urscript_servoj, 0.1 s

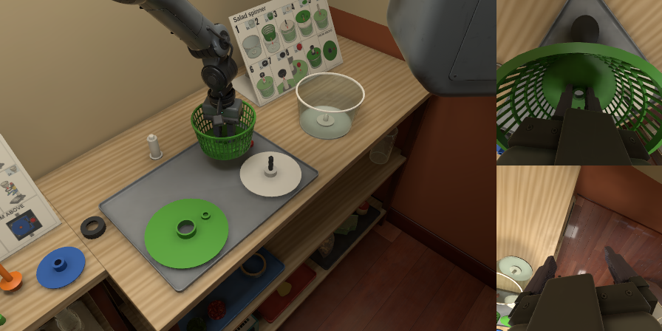R joints 21 -1 6 88 -10 -108 17, 539 -262 1102, 0 1 -100, -22 -98 -1, 94. L joints 68 71 -120 102 -40 -16 102, 306 434 973, 0 0 -100, -24 -97 0, 26. Torso joints 773. Base. Camera -506 352 1693, 70 2 -72, 0 -100 -2
servoj([0.3591, -0.0245, 0.1020, 1.5275, -0.1732, -1.8877, 0.2957]) # right
rq_move(0) # right
servoj([1.1951, 1.2432, -2.1004, 1.7783, -0.7067, -0.2791, 1.7741]) # left
rq_move(184) # left
set_torso([0.773])
set_base([0.000, 0.000, 0.0000])

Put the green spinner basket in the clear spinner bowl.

servoj([1.2617, 1.1822, -2.0617, 1.8566, -0.8347, -0.3142, 1.8643]) # left
rq_move(209) # left
set_base([0.000, 0.000, 0.0001])
